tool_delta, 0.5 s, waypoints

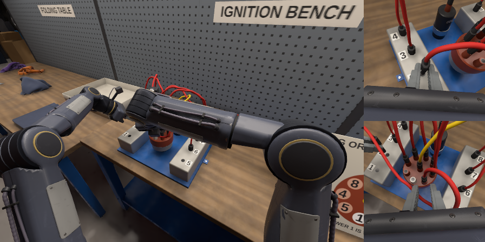R -86 371 440, 2 81 58, 100 -4 2, 23. L -227 437 598, 61 71 35, 51 -1 -86, 13. Base. Camera 1433, 0 60 80, 100 0 0

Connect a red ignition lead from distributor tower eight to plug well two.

R500500436501500501500 L493501507500500500494 B500500500
